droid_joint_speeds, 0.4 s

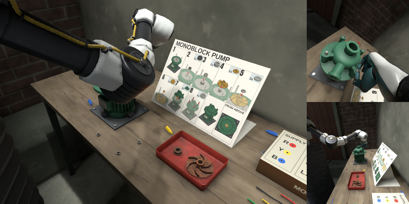R joints 19 47 79 75 -74 -44, 484 -459 191, 1 8 -100, 81 58 6, 3, tips 18 34 107, 18 60 108, 6 43 74, -10 40 66, -21 39 60. Torso joints 443. Base. Camera -315 -439 592, 82 -9 -57, -12 -99 -1

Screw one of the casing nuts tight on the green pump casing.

[0.18, -0.06, -0.21, 0.07, -0.23, -0.38, 1.00, 0.002, 0.016, -0.006, 0.004, -0.015, -0.005, 0.000, 0.000, -0.013, 0.000, 0.001, -0.012, 0.002, 0.004, -0.012, 0.000, 0.000, 0.000, 0.000]
